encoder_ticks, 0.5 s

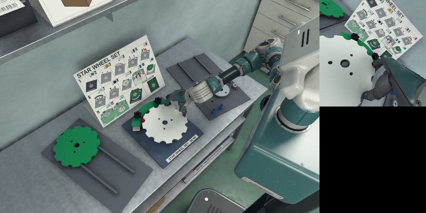R joints 38 64 -75 122 16 -66 81, 440 -207 863, 0 -1 -100, 99 -13 0, 78, tips 15 1 125, 23 93 125, 6 94 126, -10 40 66, -22 39 59. Torso joints 781. Base. Camera 147 420 1812, 31 -51 -80, -85 -53 1
2486,2771,1191,3440,2224,1296,2972,78,15,1,125,23,93,125,6,94,126,-10,40,66,-22,39,59,781,0,0,2048

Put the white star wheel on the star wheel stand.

2486,2772,1191,3441,2224,1296,2972,50,17,28,123,23,77,126,6,79,124,-10,40,61,-20,40,55,781,0,0,2048
